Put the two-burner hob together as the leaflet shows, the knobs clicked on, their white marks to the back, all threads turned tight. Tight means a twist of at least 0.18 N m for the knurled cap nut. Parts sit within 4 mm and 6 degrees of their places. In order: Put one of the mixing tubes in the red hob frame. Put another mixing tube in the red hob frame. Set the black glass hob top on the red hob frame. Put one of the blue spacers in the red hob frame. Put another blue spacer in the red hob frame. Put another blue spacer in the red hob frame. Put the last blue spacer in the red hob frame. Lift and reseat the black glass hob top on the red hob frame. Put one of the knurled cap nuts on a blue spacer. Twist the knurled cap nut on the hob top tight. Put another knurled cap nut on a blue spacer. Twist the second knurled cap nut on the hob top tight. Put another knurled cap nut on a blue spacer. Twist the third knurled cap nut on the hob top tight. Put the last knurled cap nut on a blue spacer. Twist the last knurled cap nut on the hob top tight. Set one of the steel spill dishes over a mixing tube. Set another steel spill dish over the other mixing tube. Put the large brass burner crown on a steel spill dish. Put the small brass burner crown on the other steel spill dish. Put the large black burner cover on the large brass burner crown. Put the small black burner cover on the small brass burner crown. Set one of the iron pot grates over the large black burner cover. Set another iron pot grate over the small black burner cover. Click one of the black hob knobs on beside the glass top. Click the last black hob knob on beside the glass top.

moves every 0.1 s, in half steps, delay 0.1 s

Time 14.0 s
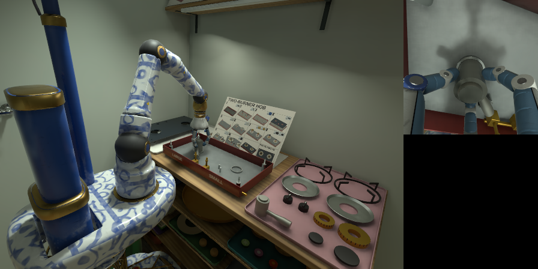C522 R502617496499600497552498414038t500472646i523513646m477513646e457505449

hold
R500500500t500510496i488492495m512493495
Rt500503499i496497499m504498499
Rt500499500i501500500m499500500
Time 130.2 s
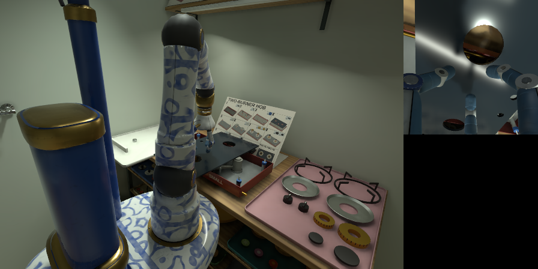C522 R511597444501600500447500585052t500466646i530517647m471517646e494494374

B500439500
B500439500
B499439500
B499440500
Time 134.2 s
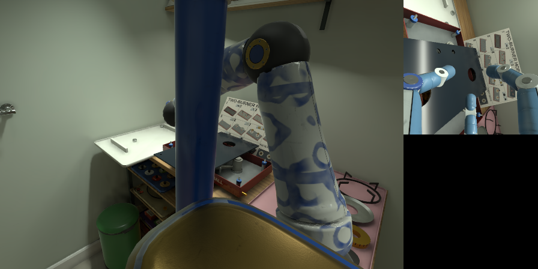C522 R491573441533545583591461485052t500466646i530517647m471517646e524503338

R412556444491546513500
R423560429484540508500
R435556426482534504500
R449546434484526501500
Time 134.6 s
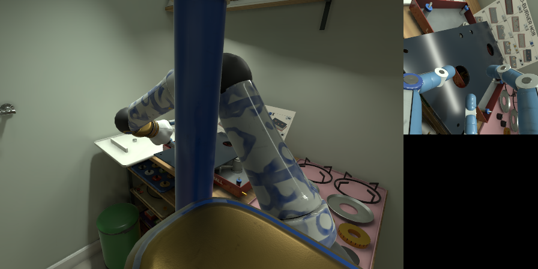C522 R477585428550555567586463466052t500466646i530517647m471517646e508515345

R463534446487520501500
R479522465490512500500
R492510484494506501500
hold
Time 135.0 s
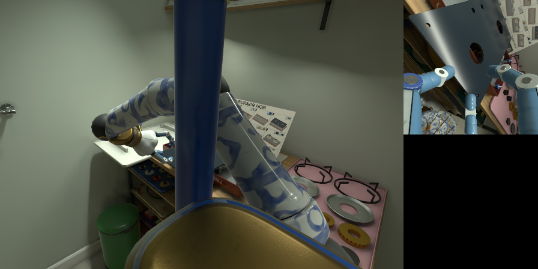C522 R472590419556560557583460460052t500466646i530517647m471517646e502520346

hold
R500502500501500498500i499499499
R500510497506500495500i498499499m501499500
R499522494511500488500t500504499i493496498m506496498
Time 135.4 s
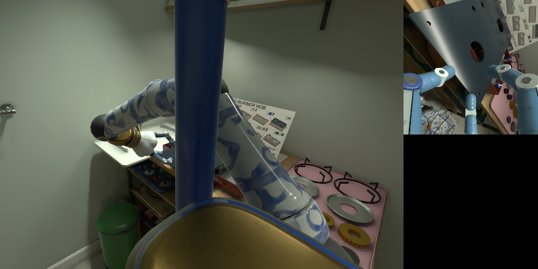C522 R472592419558557559581459459051t500466646i528516646m471516646e501521346

R500534493517500483500t500501500i499499500m502499500
R499542492524500478500t500503500i497498500m504498500
R497546490525500476500t500508498i491495497m509495497
R497546490525500476500t500500501i499500500m501500500
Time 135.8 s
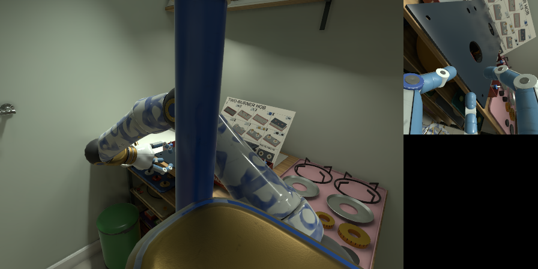C522 R472600417565539565575454452041t500470646i524514645m476514646e492529346

R500544493525500476500t500498501i504502501m496502501e447560491
R501540496523498475500
R503534500525498476500
R505528504524500478500
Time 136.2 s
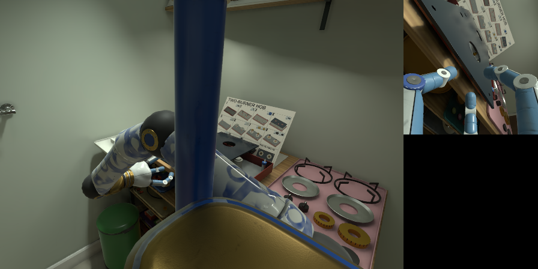C522 R472608416570513571566451444046t500468647i527515646m473515646e482543345

R505520504517500483500
R502512501511500488500
R502506501
R502502501501500498500
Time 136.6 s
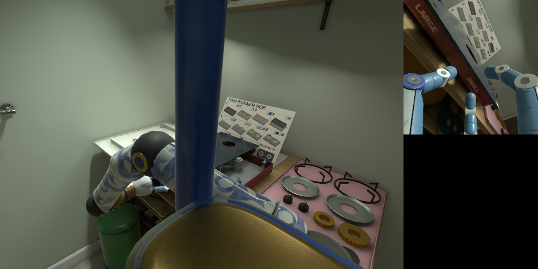C522 R473611417570500571561450439047t500468647i527516646m473515646e478551345

hold
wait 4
R503500500
hold
hold
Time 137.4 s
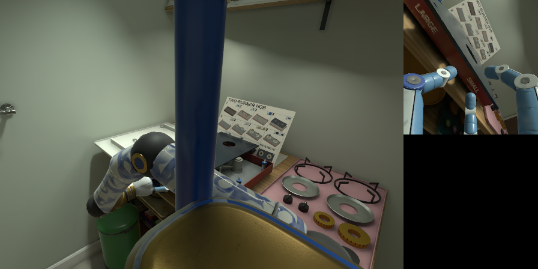C522 R474611417570499571561450439047t500468647i527516646m473515646e478551345

hold
R513500517505500494500t500501500m501500500
R526502532508500489500t500505498i494497498m507497498
R535502540506500492500t500502500i499500500m502499500
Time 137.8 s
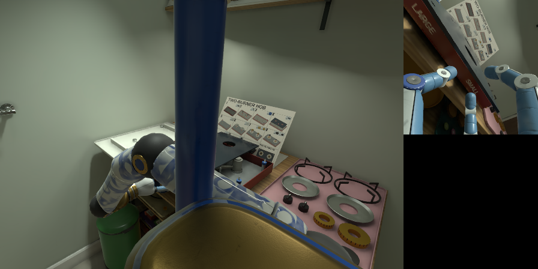C522 R477611421570494571559449437045t500470646i527515646m474515646e478553346

R538502540t500503499i496498499m504498499
R541500539t500508498i490494497m509494497
R539500538t500501500i499499500m501499500
R539500538t500504499i495497498m506497498
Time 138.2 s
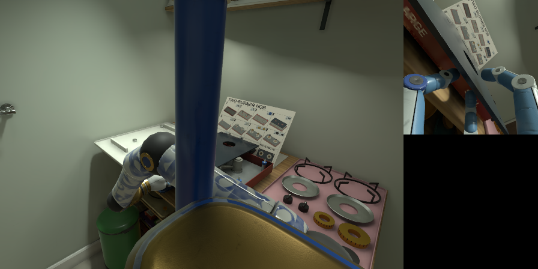C522 R485611430570493571558449437029t500476645i519511644m481511644e482553351

R538500540t500498502i502502502m498501502
R538500540t500505501i497498502m503498502
R534500532501498498500t500508501i495497502m500500502
R519498519506498495500t500504501i498499501m503498501
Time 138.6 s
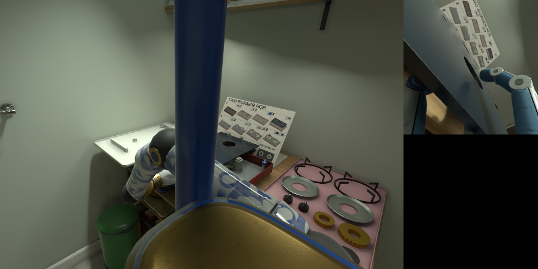C522 R494611439570491571558449436024t500481646i517510646m482511646e485553356

R505494506509500491500t500504500i496498500m504498500
R500494500509500491500t500504498i494497497m507496497
R501494498509500491500t500502500i498499500m502499500
R501494498509500491500t500503499i496498498m504498498
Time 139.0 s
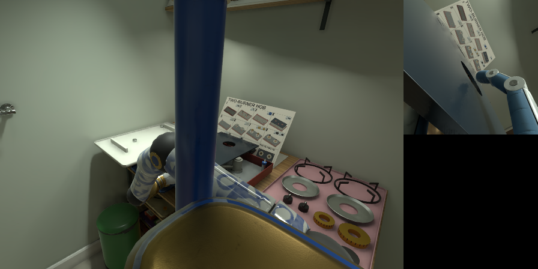C522 R494610439569483570555450433015t500484645i513508645m487508645e484556356

R498494499509500491500t500507497i492495496m509495496
R498494499510500490500t500501500i500499500m501500500
R500494500514500488500t500502499i497498499m503498499
R500490500517500483500t500495502i505503503m494503503
